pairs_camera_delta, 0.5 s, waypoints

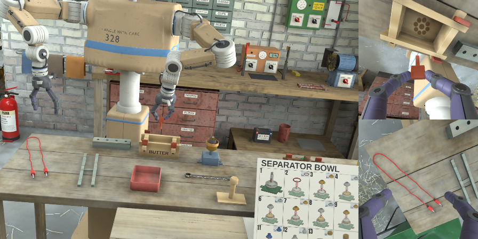R -558 -44 1584, 1 93 37, 91 15 -39, 93, tips 0 -55 146, 0 55 146. L -82 -10 1725, -20 73 66, -93 7 -36, 20, tips 0 18 146, 0 -19 146. Base. Camera 812, 9 -92 -38

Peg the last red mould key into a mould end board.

R: position x=+0 y=+0 z=+0 grip=+1 thumb thumb_x=+0 thumb_y=-1 thumb_z=+0 index index_x=+0 index_y=+0 index_z=+0 | L: position x=+68 y=+31 z=+20 rotation rx=+2.9 ry=+21.0 rz=+10.6 grip=-15 thumb thumb_x=+0 thumb_y=-12 thumb_z=-4 index index_x=+0 index_y=+19 index_z=-7 | base forward=+0 left=+0 turn_left=+0.0
